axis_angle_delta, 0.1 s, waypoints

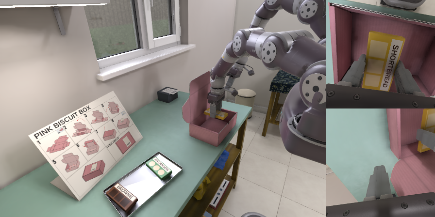R 471 -331 180, 26 20 -95, 1 98 21, 0. L 459 -157 95, -1 1 -100, 2 100 1, 56. Base. Camera 115 655 600, 59 -66 -47, -77 -63 -8

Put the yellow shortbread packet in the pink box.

right position: 0.0 0.1 0.0; rotation: -0.82 0.53 0.21 0.8; gripper: 0.2
left position: 0.0 -0.8 -7.6; rotation: -0.54 0.10 -0.83 1.5; gripper: 5.5
base: 0.0 0.0 0.0
